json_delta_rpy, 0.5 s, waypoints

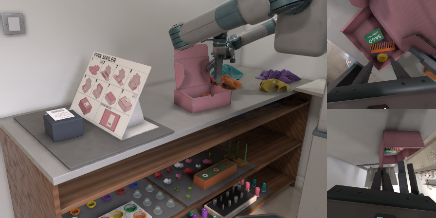R 568 -221 997, 17 86 -48, -93 30 20, 6. L 472 -162 973, -3 1 -100, 61 -79 -3, 66. Base. Camera -246 1227 1381, 57 -74 -35, -79 -61 2

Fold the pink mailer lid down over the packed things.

{"right": {"position": {"x": 0.0, "y": -0.1, "z": 0.5}, "rotation": {"roll": 0.3, "pitch": 0.1, "yaw": 0.0}, "grip": 0.00}, "left": {"position": {"x": -4.4, "y": -10.6, "z": -31.5}, "rotation": {"roll": 2.0, "pitch": 1.7, "yaw": 14.5}}, "base": {"forward": 0.1, "left": 0.0, "turn_left": 0.0}}
